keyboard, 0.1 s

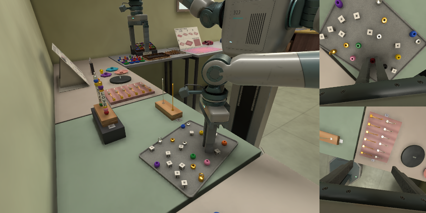R -117 146 967, 0 100 0, -62 0 78, 128. L 144 381 416, 0 100 0, -1 0 100, 17. Base. Camera 400, -2 47 88, 100 4 0

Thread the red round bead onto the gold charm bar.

L> a2 r14 w5 q1 x3
